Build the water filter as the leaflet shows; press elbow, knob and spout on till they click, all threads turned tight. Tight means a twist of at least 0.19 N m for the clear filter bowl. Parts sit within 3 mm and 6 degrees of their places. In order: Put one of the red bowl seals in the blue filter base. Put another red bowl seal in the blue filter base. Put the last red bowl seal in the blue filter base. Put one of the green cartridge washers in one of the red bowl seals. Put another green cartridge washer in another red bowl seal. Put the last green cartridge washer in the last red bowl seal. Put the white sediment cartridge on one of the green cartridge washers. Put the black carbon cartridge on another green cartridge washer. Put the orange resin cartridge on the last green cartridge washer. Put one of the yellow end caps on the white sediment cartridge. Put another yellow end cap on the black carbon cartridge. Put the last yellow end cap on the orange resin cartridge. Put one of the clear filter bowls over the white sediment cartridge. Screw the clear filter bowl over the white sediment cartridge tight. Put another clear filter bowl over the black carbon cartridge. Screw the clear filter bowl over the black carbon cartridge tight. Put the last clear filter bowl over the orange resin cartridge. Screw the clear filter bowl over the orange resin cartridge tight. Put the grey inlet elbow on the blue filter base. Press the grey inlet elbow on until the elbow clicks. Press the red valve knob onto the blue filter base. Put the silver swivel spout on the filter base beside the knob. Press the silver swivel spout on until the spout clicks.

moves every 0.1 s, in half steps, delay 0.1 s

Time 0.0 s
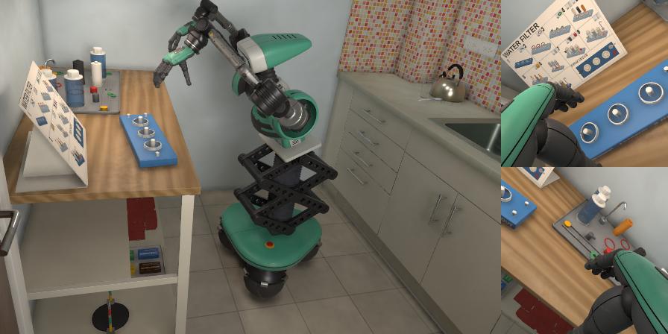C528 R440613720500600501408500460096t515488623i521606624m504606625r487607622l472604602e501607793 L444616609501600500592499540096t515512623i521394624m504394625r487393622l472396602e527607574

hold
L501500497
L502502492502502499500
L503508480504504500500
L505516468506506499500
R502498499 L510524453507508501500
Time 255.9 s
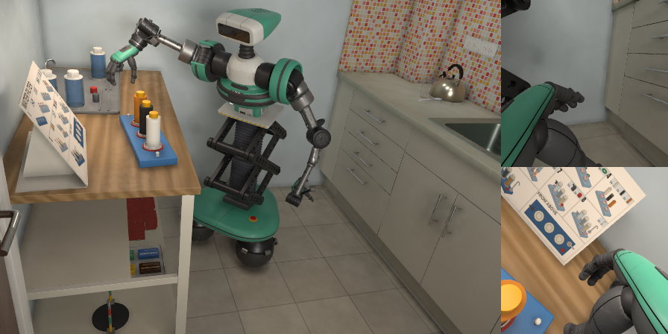C528 R389629641498600501417499445059t515509625i523583626m506584626r490541566l479539560e394599735 L611775720565555553527549417096t515512623i521394624m504394625r487393622l472396602e601685689

R412498547500542500500t500502500
R412498547500542500500t500503500e496506518
R412494547498540501500t500503500i500497500m500497500l500500499e498500517
R414490546498540501500t500501500i500499500m501500500l501500500e500498512
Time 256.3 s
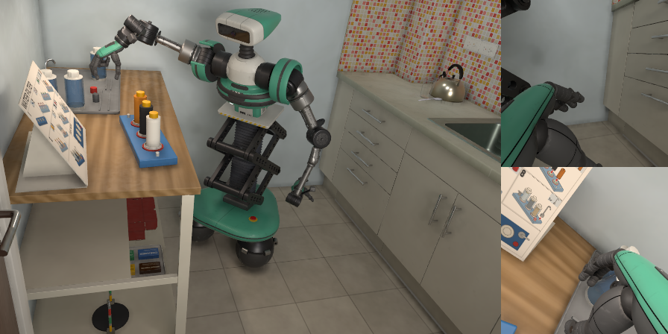C528 R371629650499600501404499471055t515512625i523581626m506582626r490541566l479539560e392601739 L612775720565555553527549417096t515512623i521394624m504394625r487393622l472396602e601685689

R414488546498540501500e499500507
R412486547500540500500i500501500m500501500
R412480547500540500500
R412478547500540500500
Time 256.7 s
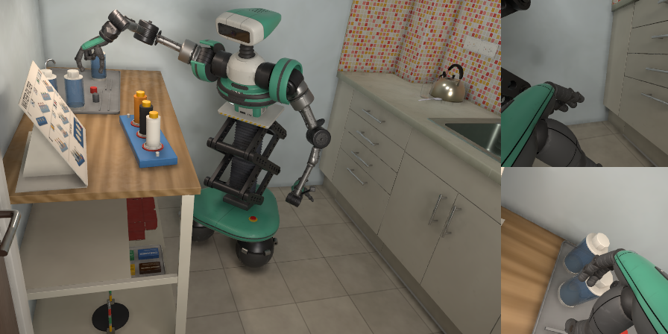C528 R354626660500600500400500498053t515512625i523581626m506581626r490541566l479539560e392601741 L611775720565555553527549417096t515512623i521394624m504394625r487393622l472396602e601685689

R416476547498540501500
R421480542499538503500e506490483
R443502532501528502500e504494486
R468522516501514502500e499506498
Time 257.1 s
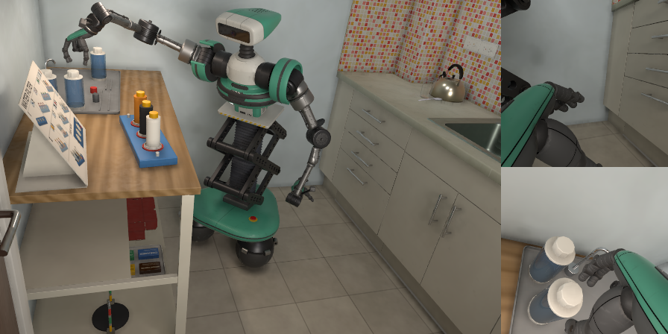C528 R337622669500600500403500525054t515512625i523581626m506581626r490541566l479539560e393600738 L611775720565555553527548417096t515512623i521394624m504394625r487393622l472396602e601685689

R488524507e496508505
hold
hold
R502500499500500500500
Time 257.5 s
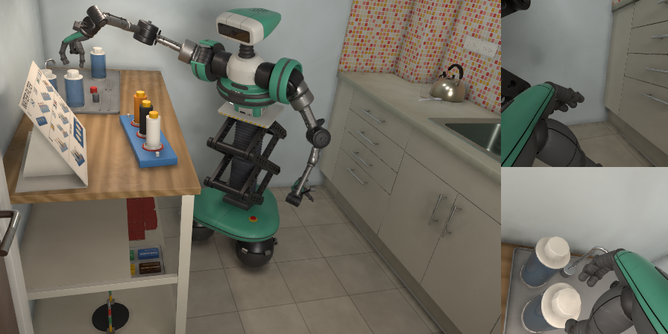C528 R335626671499600500404499528054t515512625i523581626m506581626r490541566l479539560e393601738 L611775720565555553527548417096t515512623i521394624m504394625r487393622l472396602e601685689

hold
R499506498
R495516498499502498500
R494530497t500505500i500495500m500495500
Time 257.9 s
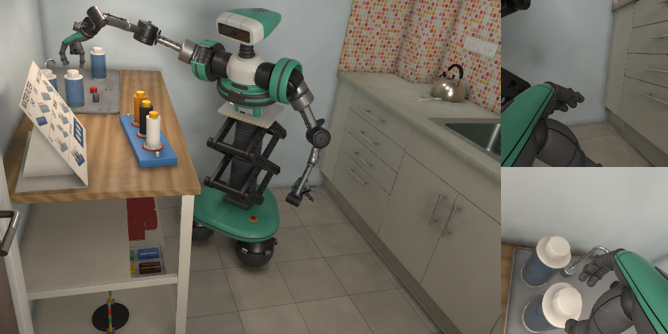C528 R335627670499600500404499528054t515512625i523581626m506581626r490541566l479539560e393601738 L611775720565555553527549417096t515512623i521394624m504394625r487393622l472396602e601685689

R494544497
R497540499i500495500m500495500
R500522500t500504500i500495500m500494500
Rt500504500i500494500m500494500
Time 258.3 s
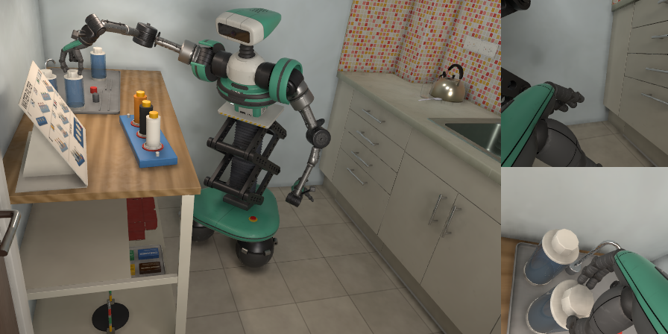C528 R334634670500600500404500529044t515517625i523576626m506576626r490541566l479539560e392604738 L611775720565555553527549417096t515512623i521394624m504394625r487393622l472396602e601685689

Rt500504500i500494500m500494500
Rt500500499i500494500m500500499
Rt500508498i500497499m500496498l500500499
Rt501517496i499494498m500493497r500500497l500500498
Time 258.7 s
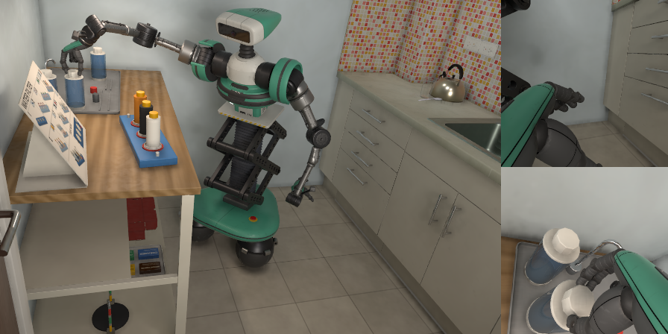C528 R334634670500600500404500529039t515517625i524570626m506572625r490541566l479539560e392604739 L612775720565555553527549417096t515512623i521394624m504394625r487393622l472396602e601685689

Rt501518497l500500497
Rt501516497i499493498r500500497
R501496502t501516497m500492498r500500497l501501497
R506482499500496500500i499492498
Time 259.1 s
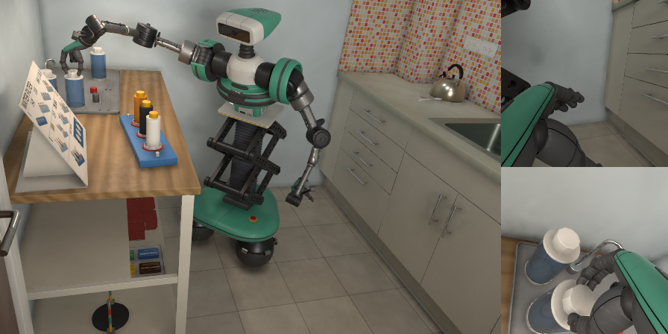C528 R334634670500600500404500529036t515520624i524571625m506572625r490540563l479539557e392604739 L611775720565555553527549417096t515512623i521394624m504394625r487393622l472396602e601685689

R515466494500492500500t501517497r500500497l501501498
R533458489500480500500m500491498r500501497l500500498
R547460482500468500500l500500498
R557462479500460500500t502520496i499490498m500490497r500501497l500500498
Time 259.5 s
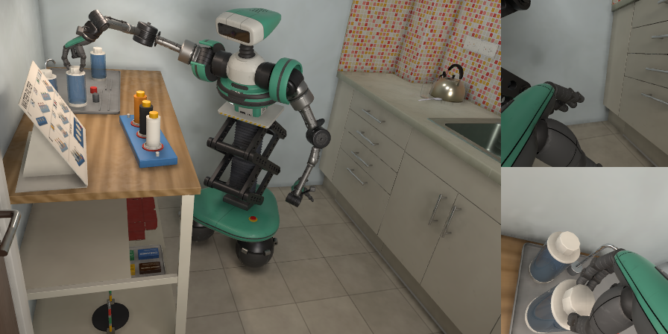C528 R338629668500600500402500520036t515520624i524571625m506572625r490541559l479540554e392603739 L611775720565555553527549417096t515512623i521394624m504394625r487393622l472396602e601685689

R559464478500458500500t502522495m500489497l500501498e503488521
R559464478500460500500
R561466477500460500500r500501499
R561466477500460500500l500501499
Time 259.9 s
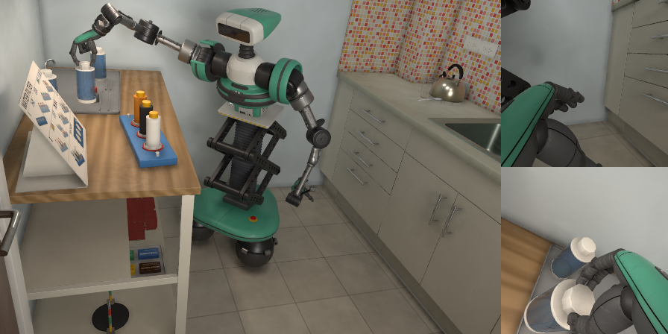C528 R349622664500600500400500492036t515521624i524571625m506572625r490542557l478541551e392601744 L611775720565555553527549417096t515512623i521394624m504394625r487393622l472396602e601685689

R559466478500460500500
R559466478502460499500
R559466478502460499500
R561466477500458500500
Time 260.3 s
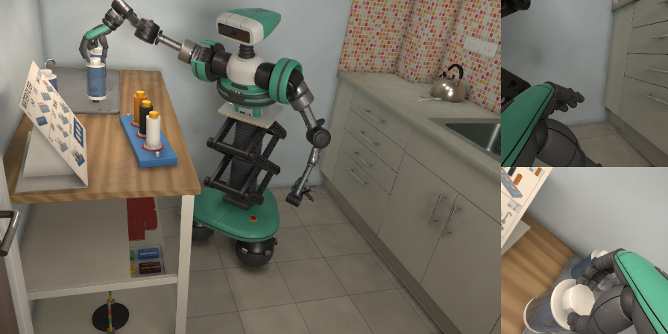C528 R361615659500600500407500465036t515520624i524571625m506572625r490542556l478542551e393601745 L611775720565555553527548417096t515512623i521394624m504394625r487393622l472396602e601685689

R561466477499460498500e505486502
R561466477499460498500
R561466477500460500500
R561468477500460500500
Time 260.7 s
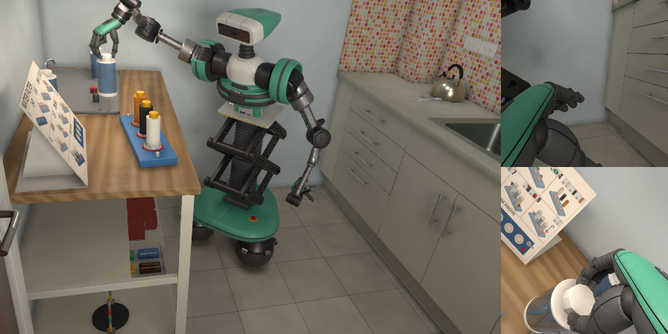C528 R373609654500600500420500440036t515521624i524571625m506572625r490542556l478542551e393598745 L611775720565555553527548417096t515512623i521394624m504394625r487393622l472396602e601685689

R559468478500460500500
R558466477500460500500
R558466477500460500500
R561466477501460497500e509482483
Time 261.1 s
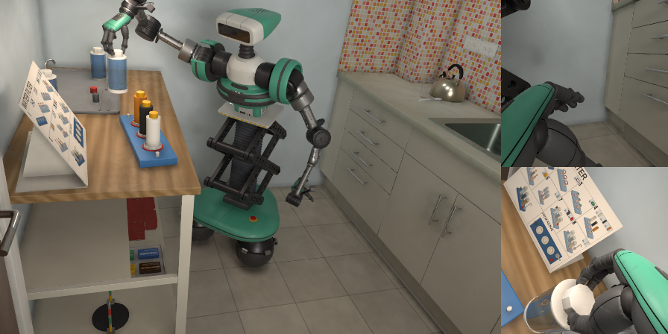C528 R385602650499600500440499420036t515521624i524571625m506572625r490542556l478542551e394596743 L611775720565555553527548417096t515512623i521394624m504394625r487393622l472396602e601685689

R561468477501460497500
R561466477500460500500
R561466477500460500500
R559466478500458500500
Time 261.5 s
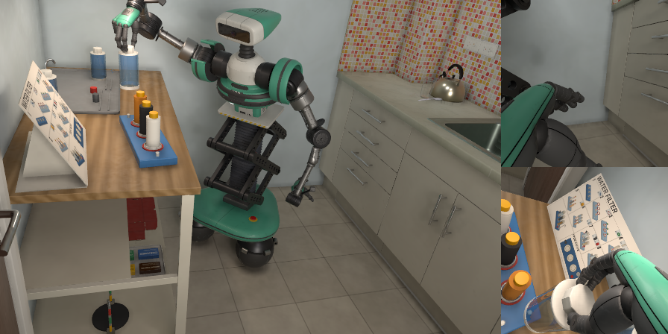C528 R397596645500600500465500406036t515521624i524571625m506572625r490542556l478542551e396593738 L611775720565555553527549417096t515512623i521394624m504394625r487393622l472396602e601685689

R559468478500458500500
R559468478500460500500e516482471
R559468478500462500500t502521495m499488496r499501499e518480467
R549472481500468500500e516484471
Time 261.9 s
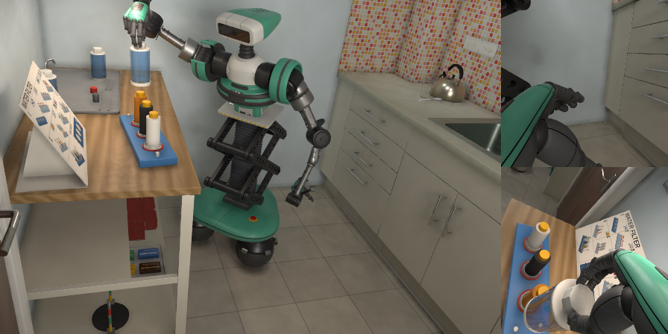C528 R409589640499600500493500400036t516521624i524571625m506572625r490542556l478542551e398590732 L611775720565555553527549417096t515512623i521394624m504394625r487393622l472396602e601685689

R536480487499476498500e511490475
R518488495499488498500
hold
R501498502500500500500
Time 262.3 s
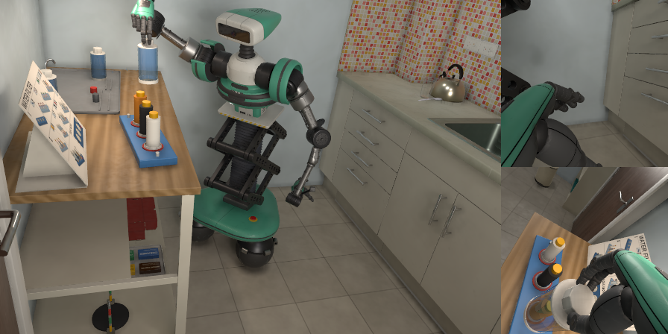C528 R415586638500600500507500400035t516520624i524571625m505571625r490543556l478542551e401588727 L611775720565555553527549417096t515512623i521394624m504394625r487393622l472396602e601685689

R501498502
hold
R500498500 B502502500
B507507500
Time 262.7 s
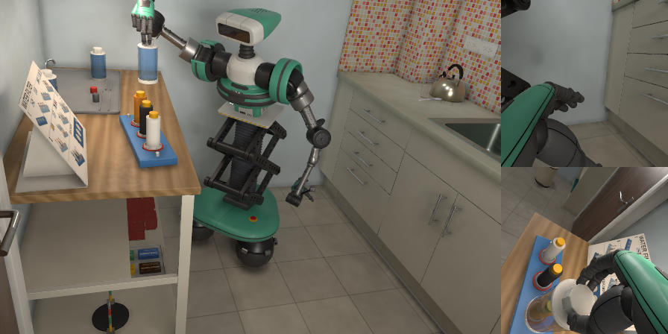C528 R415586638500600500507500400035t516520624i524571625m505571625r490543556l478542551e401588727 L612775720565555553527549417096t515512623i521394624m504394625r487393622l472396602e601685689

B515515499
B523523499
B531530499
B536536499
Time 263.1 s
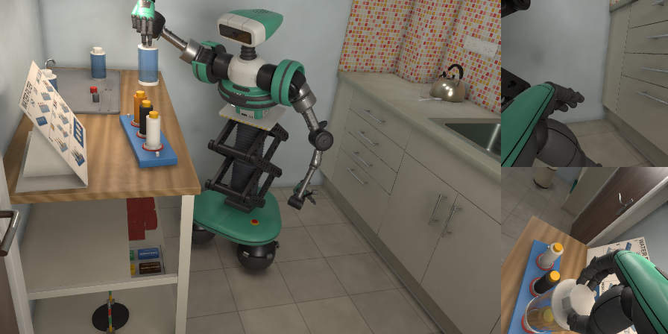C528 R417586630500600499507499400035t516520624i524571625m505571625r490543556l478542551e403588721 L614775711565555552527548417096t515512623i521394624m504394625r487393622l472396602e603685682

B540540498
B543542498
B544543498
Rt500521495m501489496 B542542499
